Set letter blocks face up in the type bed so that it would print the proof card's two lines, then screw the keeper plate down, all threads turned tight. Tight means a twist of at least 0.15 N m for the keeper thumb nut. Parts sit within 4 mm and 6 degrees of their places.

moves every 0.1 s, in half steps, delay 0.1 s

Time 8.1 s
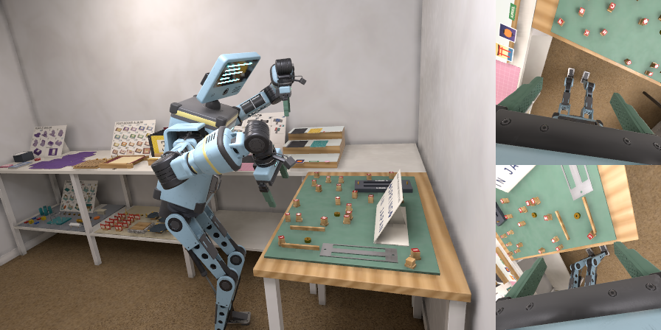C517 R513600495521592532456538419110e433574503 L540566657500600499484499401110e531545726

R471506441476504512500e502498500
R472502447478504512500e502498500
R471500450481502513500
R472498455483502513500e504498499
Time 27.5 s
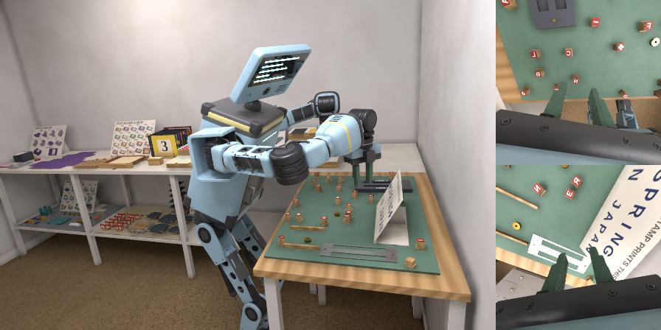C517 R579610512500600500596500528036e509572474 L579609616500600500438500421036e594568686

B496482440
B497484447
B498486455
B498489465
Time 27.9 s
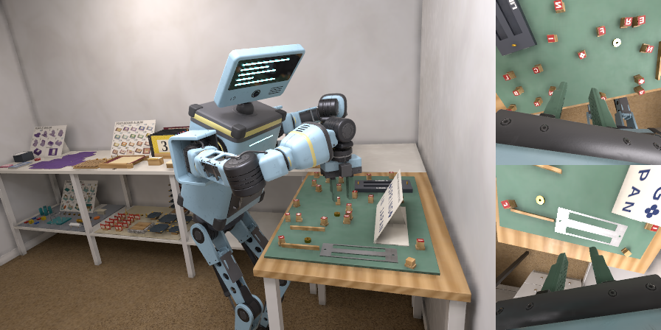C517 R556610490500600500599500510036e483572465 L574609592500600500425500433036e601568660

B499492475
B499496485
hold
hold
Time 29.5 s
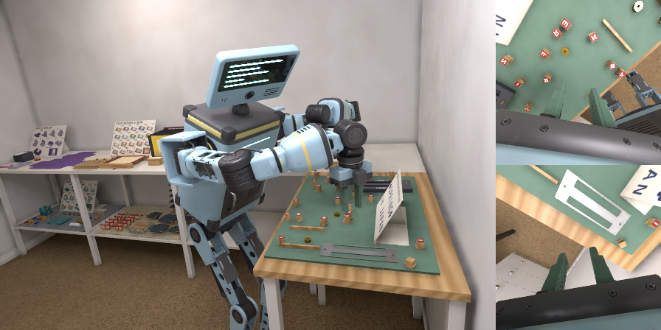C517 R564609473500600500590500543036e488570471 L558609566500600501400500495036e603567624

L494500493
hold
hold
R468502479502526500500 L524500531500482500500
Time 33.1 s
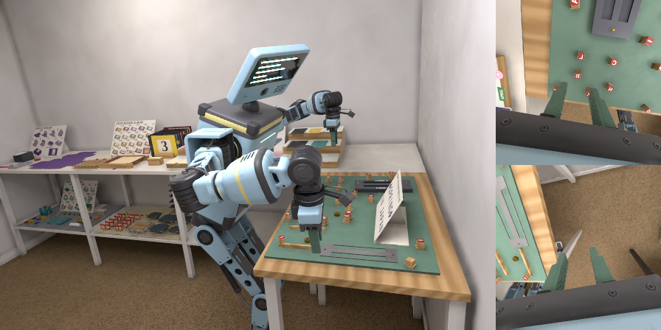C517 R541612439507599514480516403036e467575457 L591609663500600500467500406036e557573730

B502518579
B502519579
B502519577
B502517573
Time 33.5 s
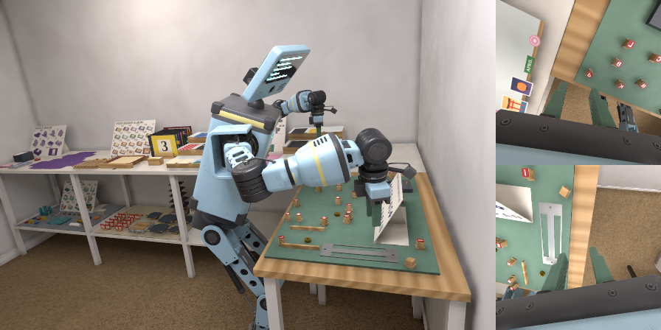C517 R582612466504599516504516401036e506575466 L577609696500600500491500400036e528573752

B502516568
B502515563
B502513557
B502511548
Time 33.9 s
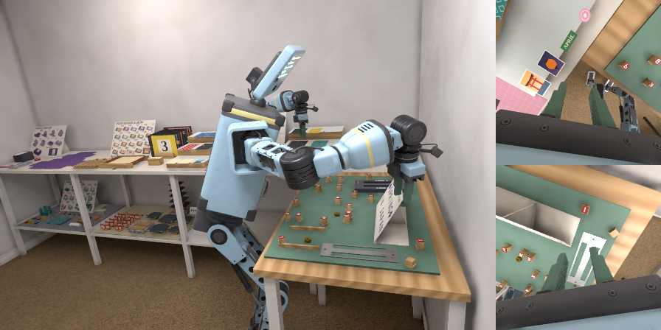C517 R610612496501599516524515404036e535575480 L560609720500600500510500401036e501573765

B501509539
B501507530
B501505519
B501502509
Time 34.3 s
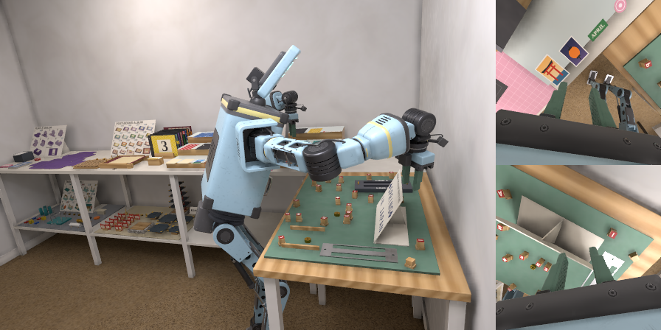C517 R621612511499599516533515407036e548575489 L550609730500600500520500402036e487573769

hold
hold
hold
hold
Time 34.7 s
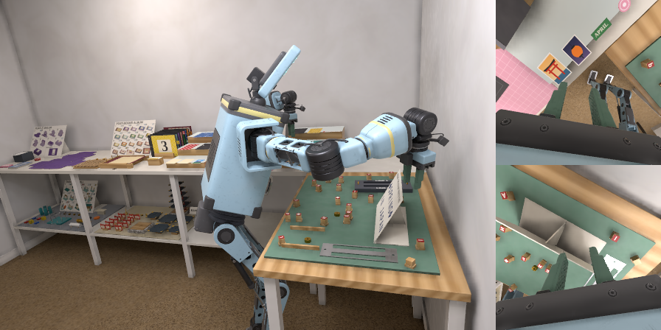C517 R622612512499599516533516407036e549575489 L550609730500600500520500402036e487573769

hold
hold
hold
R497494464501526506500
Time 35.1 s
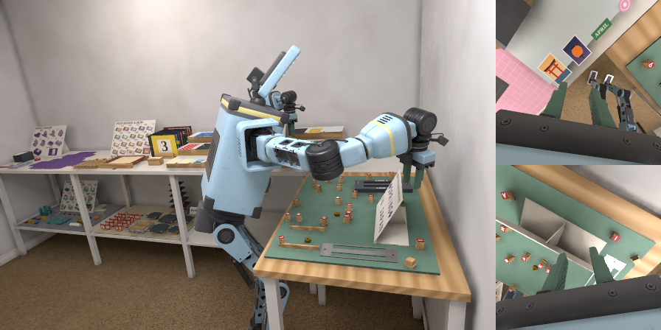C517 R622612512499599516533516407036e549575489 L550609730500600500520500402036e487573770

R492494428502554510500
R491526414505564511500
R489568416505560511500
R495602437502546510500
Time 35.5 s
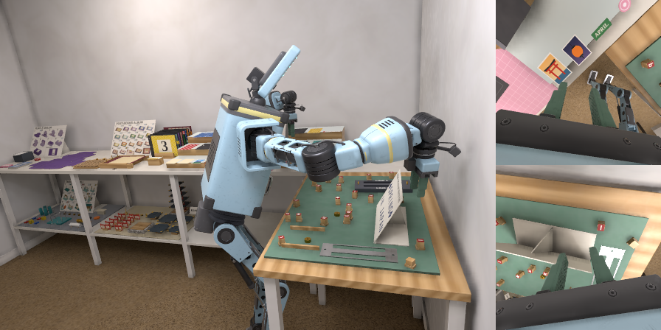C517 R620618495499598520490519402036e545576487 L550609730500600500520500402036e487573770

R498616459501530506500
R498602474501520504500
R498574482499514502500
R500538492
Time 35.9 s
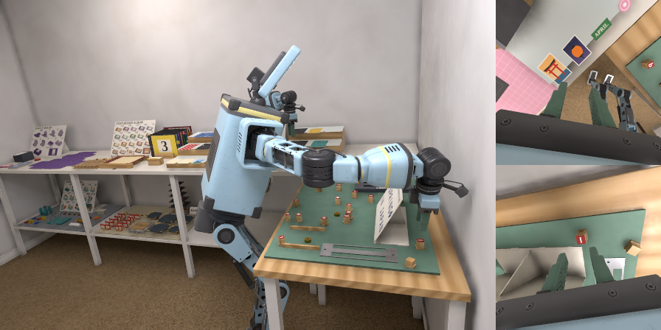C517 R619639488499598520471519406036e544580487 L550609730500600500520500402036e487573770

R500512498500502500500
hold
hold
R501526506500500500497
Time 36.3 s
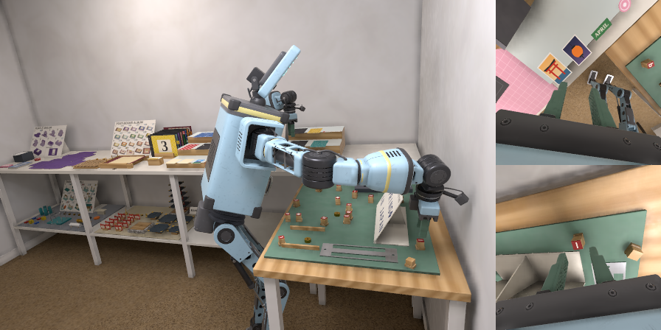C517 R619641488499598520471519406036e544581487 L550609730500600500520500402036e487573770

R502552510
R503558512
R502548510
R501528506
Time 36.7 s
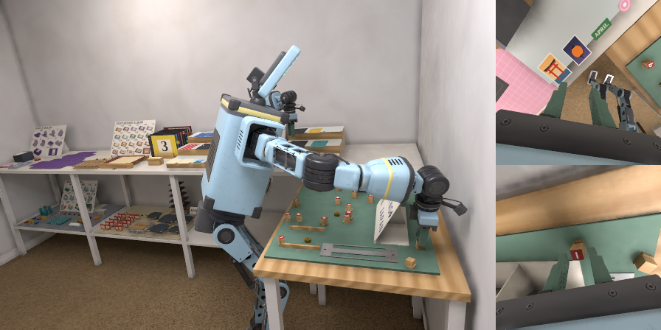C517 R620652490499598520471519406033e545583488 L550609730500600500520500402036e487573770

hold
hold
R500500500500500500467
hold
hold
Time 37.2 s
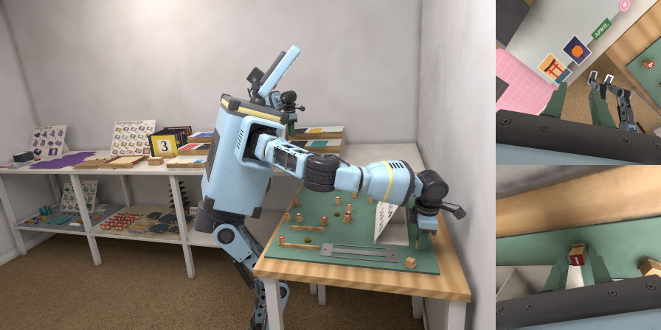C517 R620653490499598520471519406022e545584488 L550609730500600500520500402036e487573770

hold
hold
hold
R500468500
R495434497
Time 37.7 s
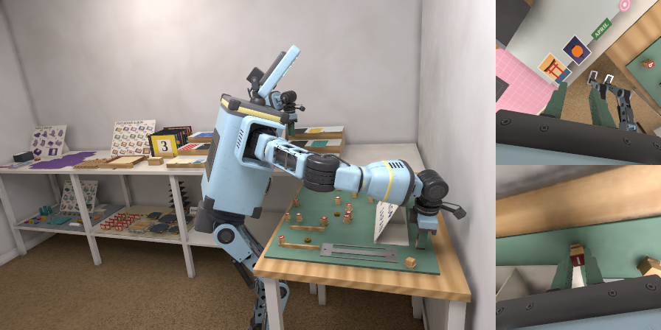C517 R620651490499598520471519406019e545583488 L550609730500600500520500402036e487573770

R481416480
R458422463
R427442463
R400470478
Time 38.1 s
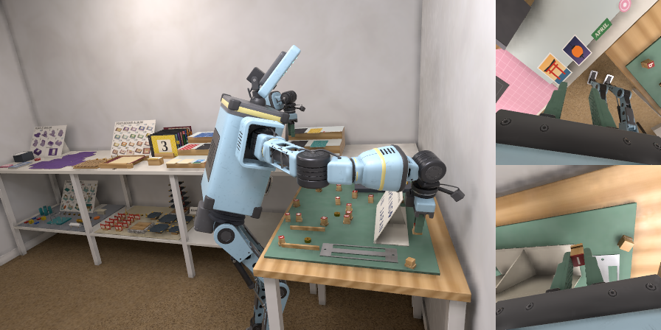C517 R611634484499598520470519406019e535578483 L550609730500600500520500402036e487573770

R389490511
R394500547e396478481
R405512571e409486490
R414520585e425488496
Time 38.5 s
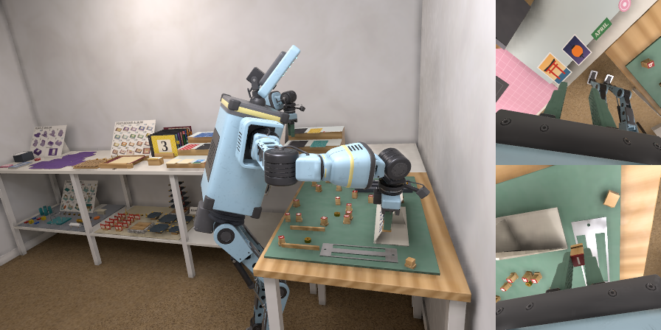C517 R588634492499598520471519406019e512572479 L550609730500600500520500402036e487573770

R421526588
R429528586
R443524570
R459518550
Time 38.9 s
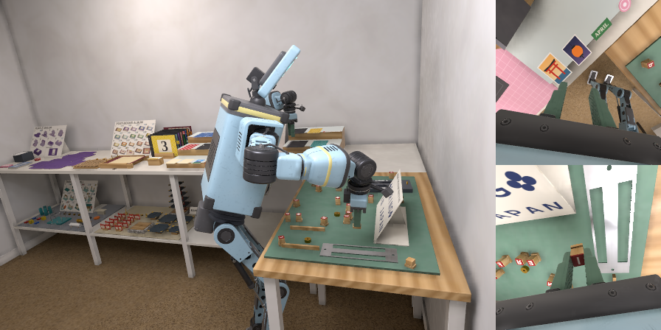C517 R573639510499598520471519406019e501569479 L550609730500600500520500402036e487573770

R478510526
R493506512
hold
R500502500
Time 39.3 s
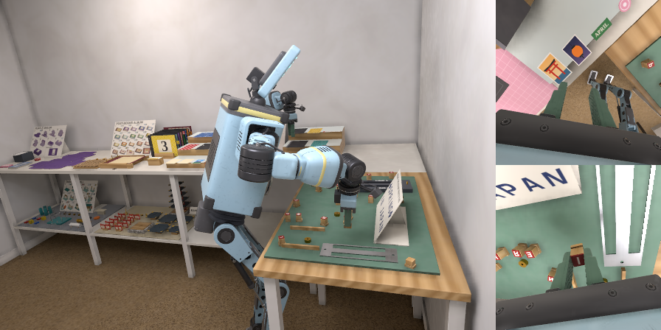C517 R570641514499598520471519406019e499568479 L550609730500600500520500402036e487573770

hold
hold
R499518504
R500536508
R501542510e518510499
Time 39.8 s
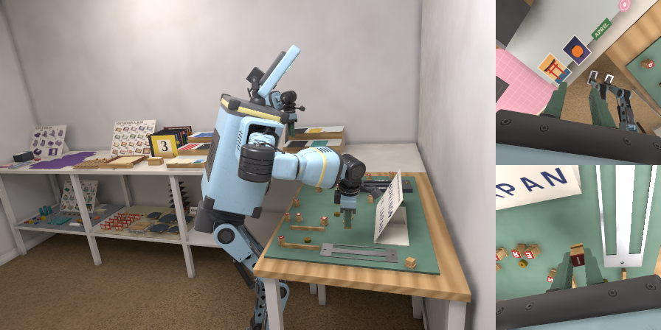C517 R570644514499598520471519406019e501568479 L550609730500600500520500402036e486573770

R500542508e514512499
R500536506
R500526506
R499512504
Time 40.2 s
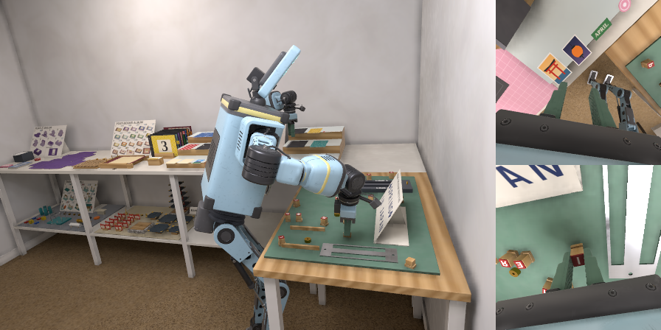C517 R570652516499598520471519406019e504570479 L550609730500600500520500402036e487573770

R498504500
hold
R500502500500500502500
hold
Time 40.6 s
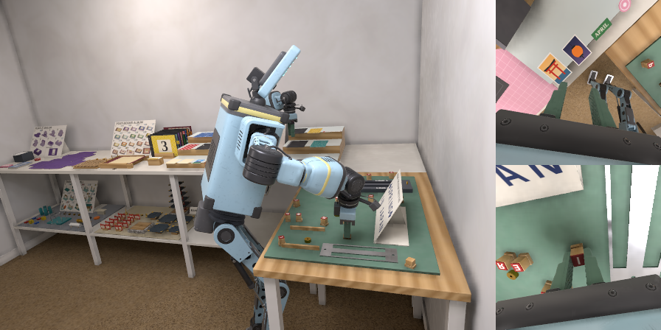C517 R570653516499598520471519406019e504570479 L550609730500600500520500402036e487573770

hold
R498504500500500500517
hold
hold
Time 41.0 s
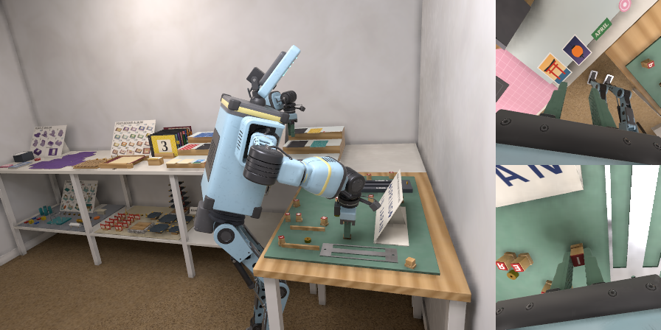C517 R570653516499598520471519406027e504570479 L550609730500600500520500402036e487573770

hold
R500498500
R502496500
R502490500
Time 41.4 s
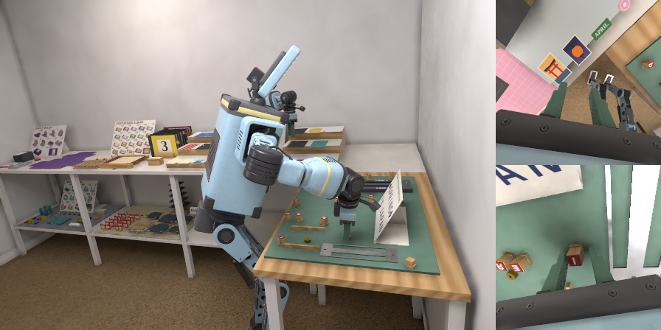C517 R570653516499598520471519406036e504570479 L550609730500600500520500402036e487573770

R500464500
R498436500499504502500
R498426500495528505500
R500434502492556510500e484498500
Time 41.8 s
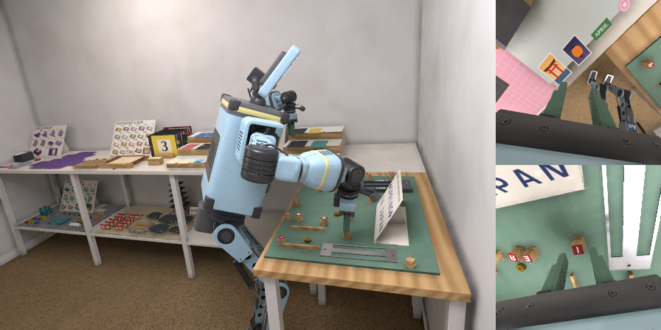C517 R570641516499598519462517409036e500568479 L550609730500600500520500402036e487573770

R500462500489578513500e498502500
R500490502489590515500e508498500
R502502501489596513500e512496499
R500504502486598512500
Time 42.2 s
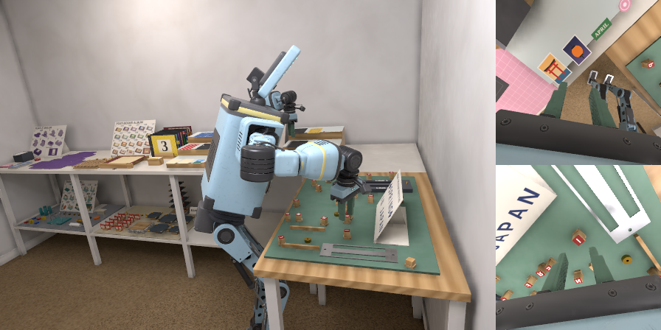C517 R570636517499599511413505451036e501568479 L550609730500600500520500402036e487573770

R500510502485598508500
R500518502487594505500e514504499
R500520502490578502500e512508499
R500518500494558501500
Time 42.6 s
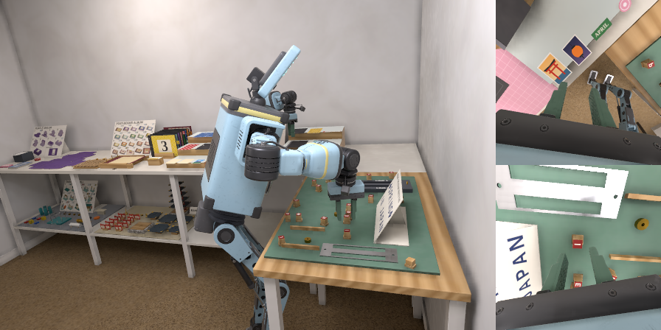C517 R570640517500600502401500516036e504569479 L550609730500600500520500402036e487573770

R500510500496530501500
R500504500
hold
R500500500500500500500
hold
R500504500
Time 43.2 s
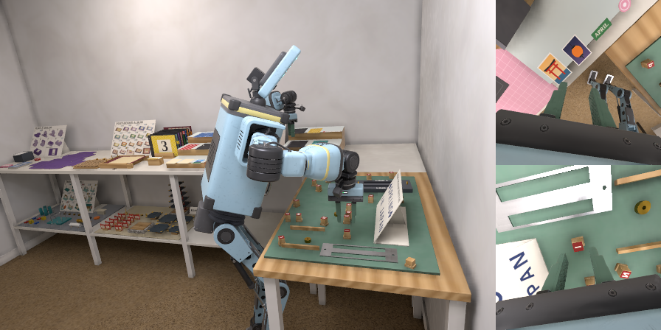C517 R570641517500600500404500529036e505569479 L550609730500600500520500402036e487573770

R502526500
R502548501500502500500
R500554502
R500546500
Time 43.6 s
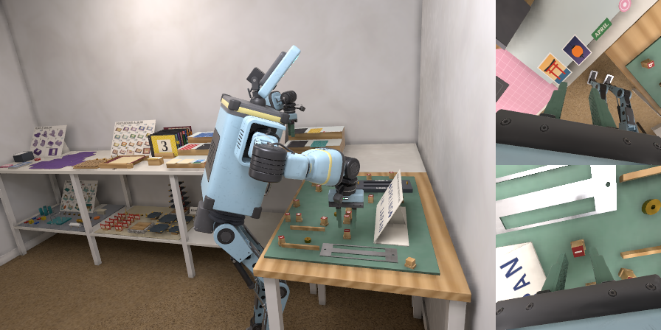C517 R570649517500600500405500530036e508569479 L550609730500600500520500402036e487573770

R500526500
hold
R500500500
R500500500500500500464
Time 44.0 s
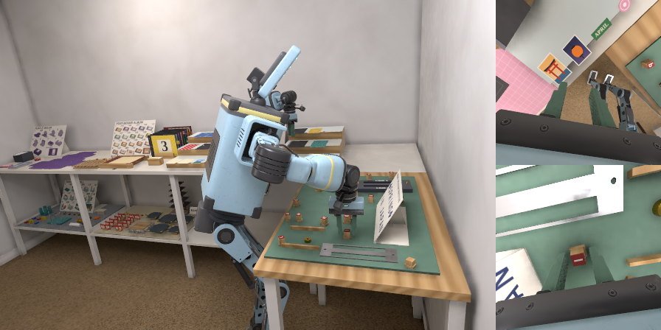C517 R570653517500600500405500530036e510570479 L550609730500600500520500402036e487573770

hold
hold
hold
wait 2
R500464500
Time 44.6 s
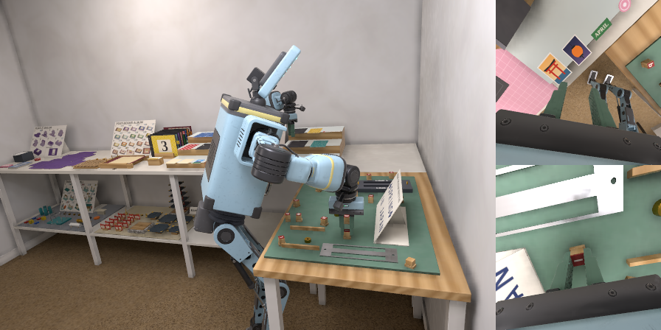C517 R570653517500600500405500530019e510570479 L550609730500600500520500402036e487573770

R503430505500498500500
R518424531500488500500
R536436561498474500500
R553462588496462501500
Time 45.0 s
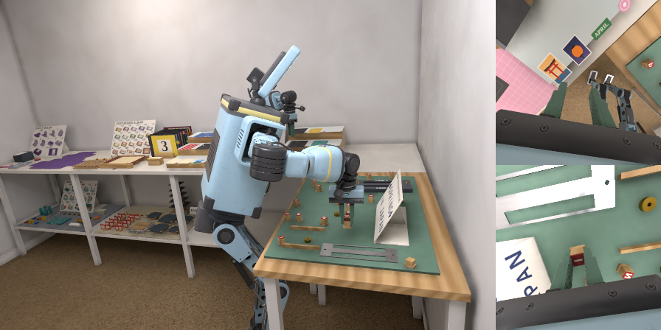C517 R573639521500600500403500524019e513571479 L550609730500600500520500402036e487573770

R563488604496456501500
R569500609496456501500
R567500609496454501500e645540558
R565500611497454503500
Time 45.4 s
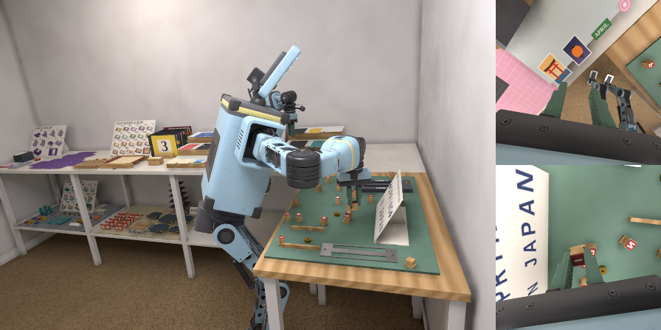C517 R587637544499600497400499492019e544581487 L550609730500600500520500402036e487573770

R567498611496454501500
R567500611497454503500
R567500609497456503500
R564500608497456503500
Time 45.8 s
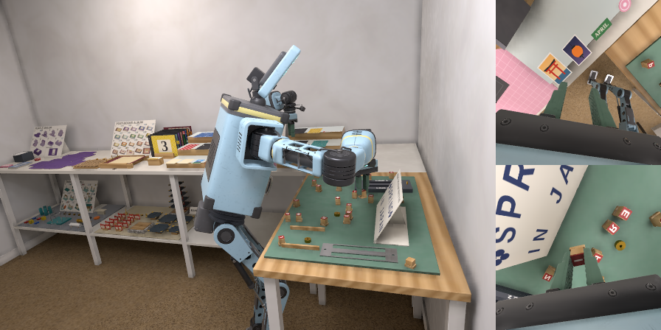C517 R602636568498600493409495458019e569586507 L550609730500600500520500402036e487573770

R565500610499454502500
R567500609499454502500
R567500609497454503500e557490620
R567500611497454503500
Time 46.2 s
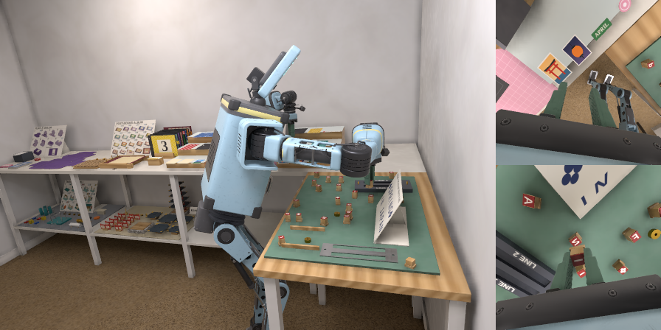C517 R616636592497600490429491430019e585587533 L550609730500600500520500402036e487573770

R567500609499456502500
R563506604499458502500
R561508596499460502500
R551512580499466502500
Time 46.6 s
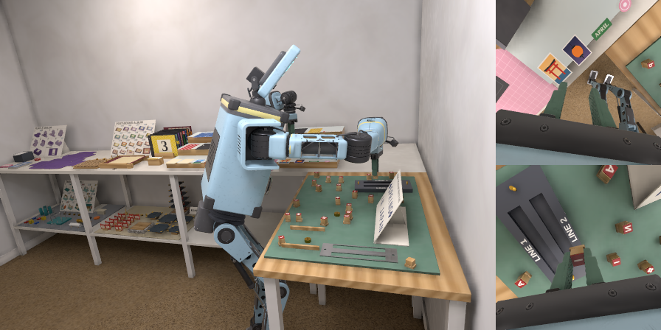C517 R631637616497599487457487411019e591584562 L550609730500600500520500402036e487573770

R537514559500476502500
R525510533500486500500
R514506513
hold
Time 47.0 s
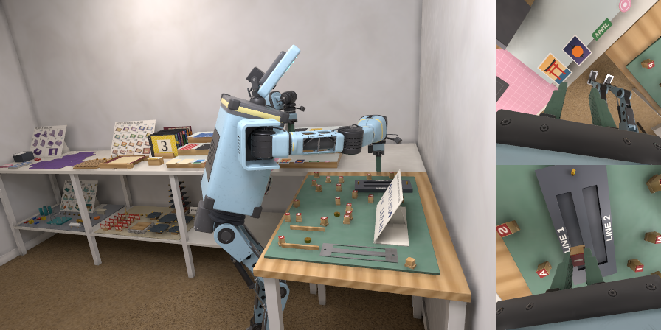C517 R637639627497599486472485405019e589584576 L550609730500600500520500402036e487573770

R502502500502500500500
hold
hold
R498510492
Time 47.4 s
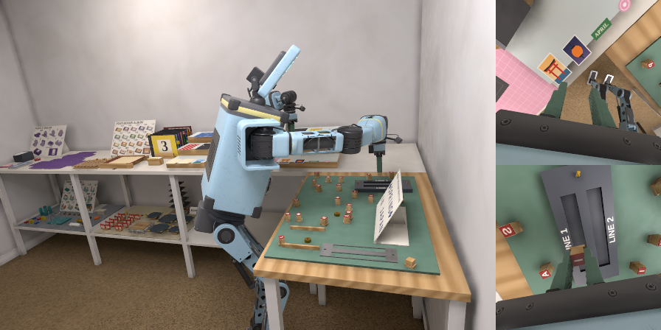C517 R638640627498599486472486405019e590584576 L550609730500600500520500402036e486573770

R495522487
R496530491
R499532496
R500532500
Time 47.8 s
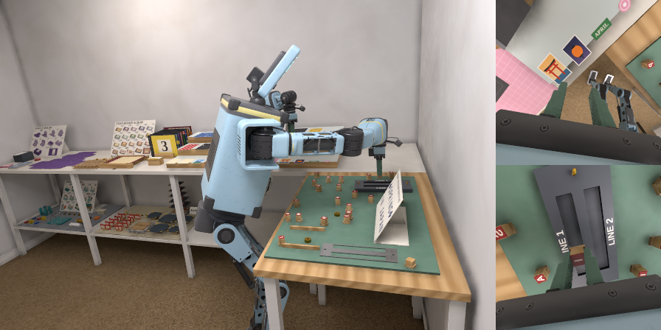C517 R637644625497599487472486405019e590587573 L550609730500600500520500402036e486573770

R500524502
R501514504
R501506506
R501506504510500498500
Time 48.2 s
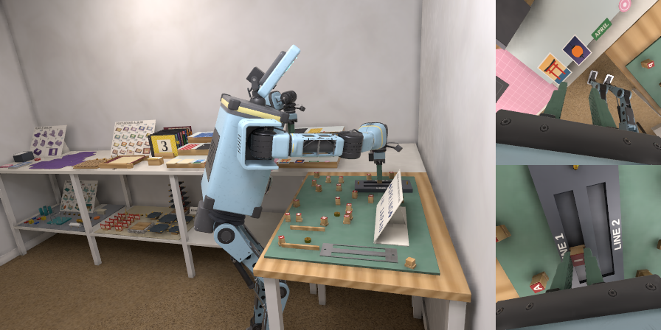C517 R637649625497599486472486405019e589588575 L550609730500600500520500402036e486573769

R500508502519500495500
R500510500521500495500
R500506500516500496500
R499504502
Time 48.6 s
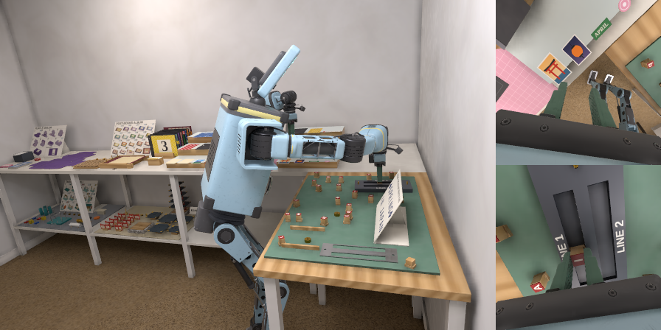C517 R637650625501600498471498404019e590591565 L550609730500600500520500402036e486573770

hold
R499502502502500500500
hold
hold
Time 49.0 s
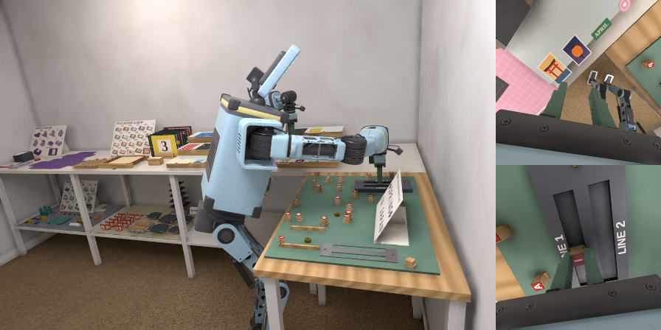C517 R637650625501600499471500404019e590591565 L550609730500600500520500402036e486573770

R499502502500500500512
hold
hold
hold
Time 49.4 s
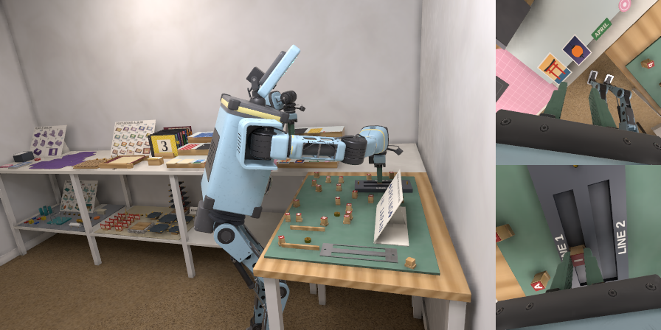C517 R637650625502600499471499404019e590591565 L550609730500600500520500402036e486573770

hold
R500502502
hold
R500498500
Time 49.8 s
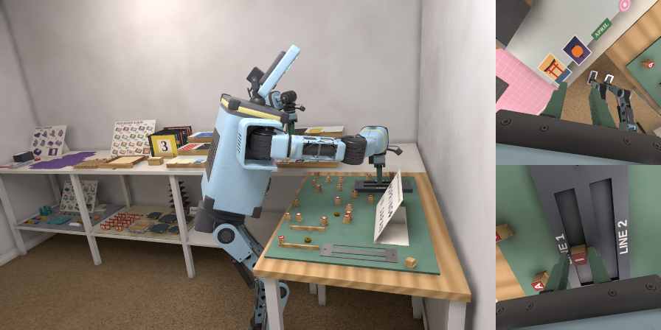C517 R637651626501600499471500404031e590591565 L550609730500600500520500402036e486573770

R500492498
R500464498
R494438500500496500505
R459436502500480500500
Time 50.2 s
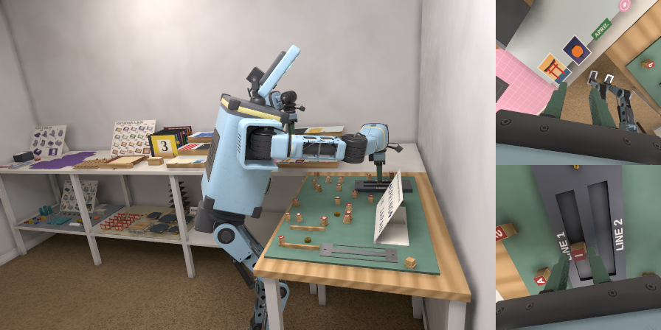C517 R637643625502600499472500404033e590588564 L550609730500600500520500402036e486573770

R420450504500462500500
R396472504499450502500
R384490505499444502500
R375502505499440502500
